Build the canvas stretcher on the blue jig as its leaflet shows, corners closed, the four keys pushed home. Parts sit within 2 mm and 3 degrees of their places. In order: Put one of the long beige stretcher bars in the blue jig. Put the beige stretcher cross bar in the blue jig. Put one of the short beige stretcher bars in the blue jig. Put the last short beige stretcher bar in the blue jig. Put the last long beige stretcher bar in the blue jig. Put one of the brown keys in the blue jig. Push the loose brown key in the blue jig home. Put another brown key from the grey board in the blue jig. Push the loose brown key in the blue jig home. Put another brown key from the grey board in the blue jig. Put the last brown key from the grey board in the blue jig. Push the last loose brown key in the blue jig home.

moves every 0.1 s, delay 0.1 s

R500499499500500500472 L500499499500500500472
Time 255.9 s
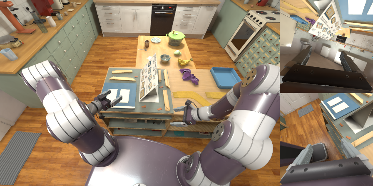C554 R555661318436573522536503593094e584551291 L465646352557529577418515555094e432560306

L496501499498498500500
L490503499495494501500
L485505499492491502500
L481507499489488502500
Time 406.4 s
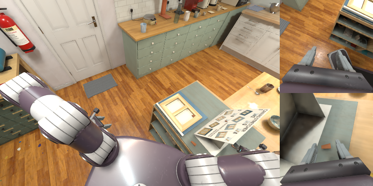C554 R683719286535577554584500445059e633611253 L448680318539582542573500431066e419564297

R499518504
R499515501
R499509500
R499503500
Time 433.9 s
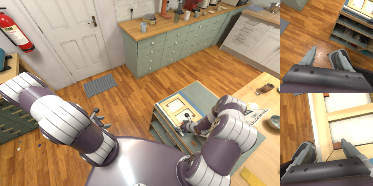C554 R583723327475587542586500551094e599603303 L448680318540582542573500431066e420564296

hold
R502499501
R504497501
R505490500
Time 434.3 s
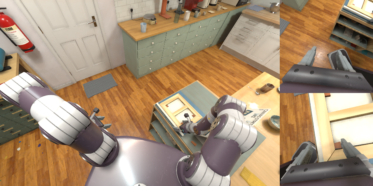C554 R583723327475587542586501551094e599603304 L448680318540582542573500431066e420564296

R505483498
R504482495
R504485493
R503490495
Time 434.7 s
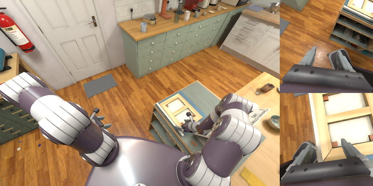C554 R585717326475587542586500551094e600597302 L448680318540582542573500431066e420564296

R501494497
R501497498
hold
hold
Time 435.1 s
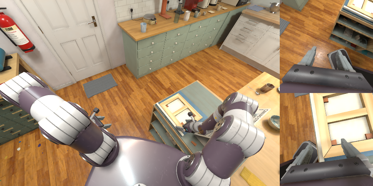C554 R586714325475587543586500551094e601594300 L448680318540582542573500431066e420564296

hold
hold
R506501492497500498460
R513502484494500496460
R517502480492500495460
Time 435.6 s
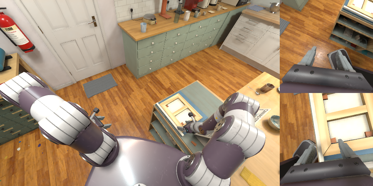C554 R588714323476589540586500551062e601594300 L448680318540582542573500431066e420564296

R518502478491499494460
R518503478492499494500
R516505481493500495500
R511509488495500496500
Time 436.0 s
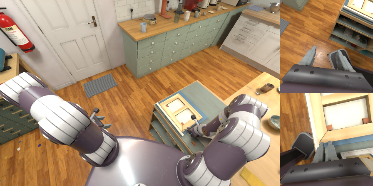C554 R595716314483594529586500551014e604592297 L448680318540582542573500431066e420564296

R504513495497500498500
R501515499
R500514500
R499509501
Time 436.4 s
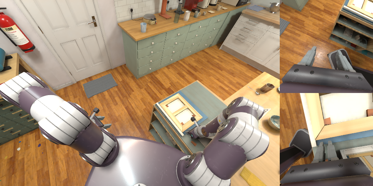C554 R597722312485596525586500551014e605596296 L448680318540582542573500431066e420564296

R498504503
R497501503
R498500502
R499499502
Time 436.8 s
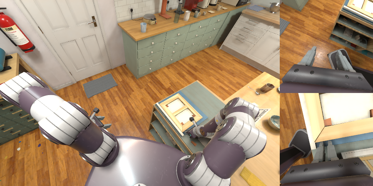C554 R596724313485596525586500551014e604599298 L448680318540582542573500431066e420564296

R499499502
hold
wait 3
R499499500
R499499501
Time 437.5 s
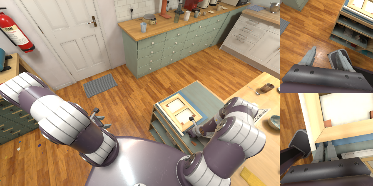C554 R596724314486596525586500551014e603599298 L448680318540582542573500431066e420564296

R499500501
hold
hold
hold
R501496497 L497507511500496500494
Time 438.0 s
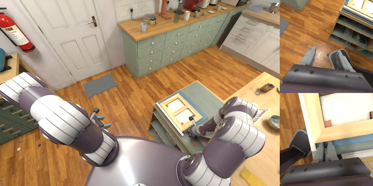C554 R596724314486596525586500551014e603599299 L448680318540582542573500431066e419564296

R503490495 L493516523500491500500
R501479497 L489522532500487500500
R499469501502500501540 L487526538501484500500
R493465509506500504540 L487526537501484500500
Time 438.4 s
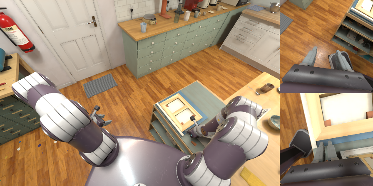C554 R596719313486596525586499551014e603594297 L445686327535582546580499441060e420570303

R489465513510500507535 L488523534501485501500
R491467503510501507500 L492516525501489501500
R495469488509504506500 L495509515501493501500
R497470471507506505500 L497504506
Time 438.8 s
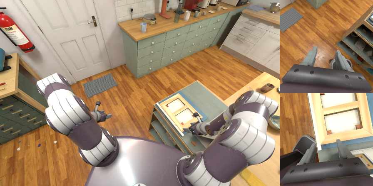C554 R593704316480591536586499550066e604582293 L441697341525582552591499458060e424581312

R500471460506508503500
R501472455505509502500
R501473455504509503500
R500474459504508503500
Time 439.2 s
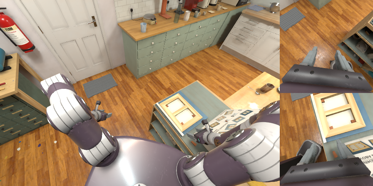C554 R593691301481586548592499540066e608572276 L440698343523582553592500461060e424582314

R500477463503507502500
R500483471502505501500
R500490482501503501500
R500495491
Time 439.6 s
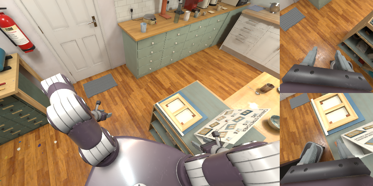C554 R593681286484582554596499530066e609564256 L440698343523582553592500461060e425582314

L500500501
hold
R500500500500501500500
hold
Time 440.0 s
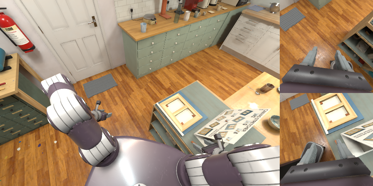C554 R593680284484582555596500529066e609563253 L440698343522582553592500461060e425582314

hold
B499499499
B495495493
B487486481
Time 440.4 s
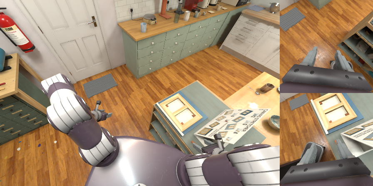C554 R593680284485582555596499528066e609563253 L440698343523582553592500461060e425582314

B478476468
B469469457
B462463448
B458458442
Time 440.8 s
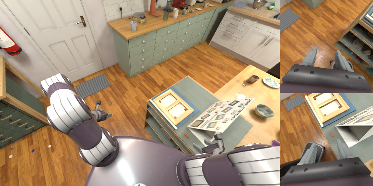C554 R594680283485582555596499528066e610563250 L441699342523582553592500460060e426582312

B457457440
B458459442
B460461445
B467467453
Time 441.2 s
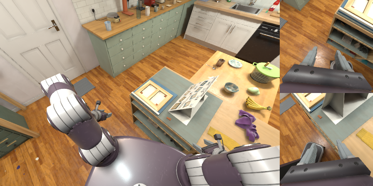C554 R593680284484582555596500528066e608563253 L440698343522582553592500461060e424582314

L498500500 B474474463
B483483476
B493492489
B499493492
